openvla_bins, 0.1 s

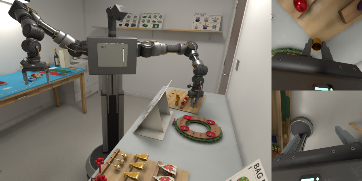R -583 -48 1022, -3 94 35, -99 3 -16, 110. L 468 116 1383, -3 94 35, 98 -3 18, 28. Base. Camera 645, 3 -94 -35

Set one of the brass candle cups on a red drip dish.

128 128 128 128 128 128 255 128 129 111 128 115 123 0 128 128 128
